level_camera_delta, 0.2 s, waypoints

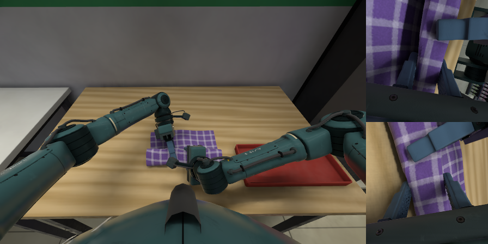R 16 496 303, -25 69 68, 0 -70 71, 51. L -34 502 311, 25 69 -68, 0 -71 -71, 30. Base. Head 0 46. Camera 1332, 0 72 70, 100 0 0

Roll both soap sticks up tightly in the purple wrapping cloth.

R500499500501500500489 L500499500500500500490 B500500500
